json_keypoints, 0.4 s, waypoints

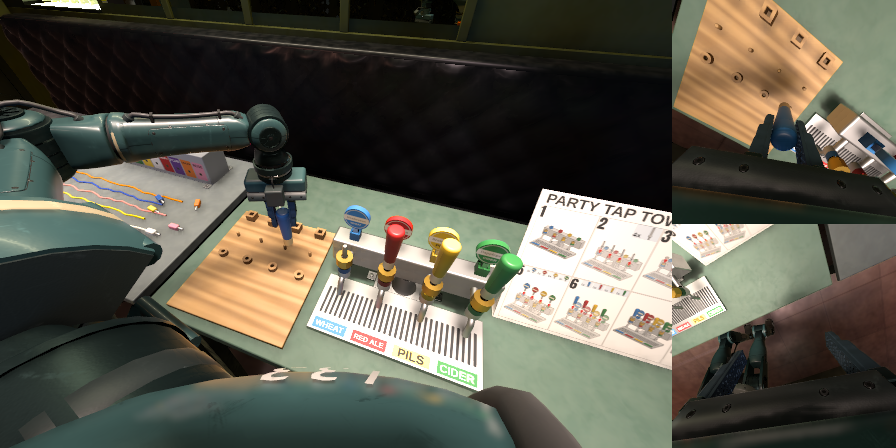R 309 -368 384, 0 0 -100, 0 -100 0, 110. L 398 359 176, 0 0 -100, 55 -83 0, 29. Base. Head 32 45. Camera 98 43 585, 60 37 -71, 52 -85 0
{"right": {"points": [309.2, -367.8, 504.0, 309.2, -302.9, 384.0, 309.2, -432.9, 384.0]}, "left": {"points": [397.4, 359.0, 295.6, 411.1, 338.8, 175.6, 384.2, 379.3, 175.6]}, "base": [0.0, 0.0, 0.000], "head": [0.551, 0.786]}

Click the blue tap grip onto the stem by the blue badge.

{"right": {"points": [309.0, -368.0, 503.9, 309.0, -303.0, 383.9, 309.0, -433.0, 383.9]}, "left": {"points": [397.7, 260.7, 370.8, 403.7, 252.3, 250.8, 392.4, 269.3, 250.8]}, "base": [-0.2, -0.1, 0.000], "head": [0.550, 0.786]}
